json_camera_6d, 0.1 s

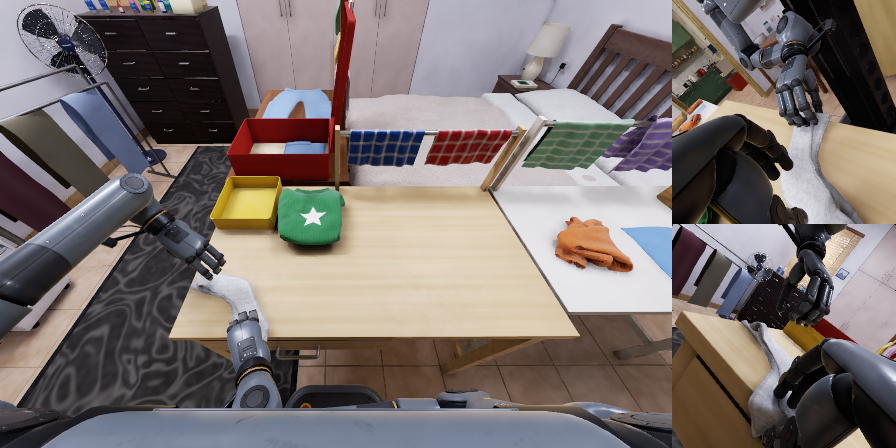R -221 275 563, -22 32 92, -38 -90 22, 29, tips 17 24 124, 26 69 124, 6 69 124, -15 70 121. L -344 118 597, 12 68 72, -89 -25 39, 40, tips 17 -18 124, 26 -75 125, 6 -75 125, -15 -75 121. Base. Head 0 50. Camera 1399, 0 -64 -77
{"right": {"position": [-0.221, 0.275, 0.563], "rotation": [-0.899, 0.302, -0.316, -0.379, -0.900, 0.217], "gripper": 0.029, "thumb": [0.017, 0.024, 0.124], "index": [0.026, 0.069, 0.124], "middle": [0.006, 0.069, 0.124], "ring": [-0.015, 0.070, 0.121]}, "left": {"position": [-0.344, 0.118, 0.597], "rotation": [-0.443, 0.686, -0.578, -0.888, -0.247, 0.388], "gripper": 0.040, "thumb": [0.017, -0.018, 0.124], "index": [0.026, -0.075, 0.125], "middle": [0.006, -0.075, 0.125], "ring": [-0.015, -0.075, 0.121]}, "base": [0.000, 0.000, 0.000], "head": [-0.001, 0.872]}

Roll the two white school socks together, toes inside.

{"right": {"position": [-0.219, 0.275, 0.559], "rotation": [-0.901, 0.299, -0.314, -0.388, -0.880, 0.275], "gripper": 0.028, "thumb": [0.017, 0.023, 0.124], "index": [0.025, 0.068, 0.124], "middle": [0.006, 0.069, 0.124], "ring": [-0.014, 0.070, 0.121]}, "left": {"position": [-0.344, 0.118, 0.597], "rotation": [-0.443, 0.686, -0.577, -0.888, -0.247, 0.388], "gripper": 0.041, "thumb": [0.017, -0.018, 0.124], "index": [0.026, -0.075, 0.125], "middle": [0.006, -0.075, 0.125], "ring": [-0.015, -0.075, 0.121]}, "base": [0.000, 0.000, 0.000], "head": [0.000, 0.872]}
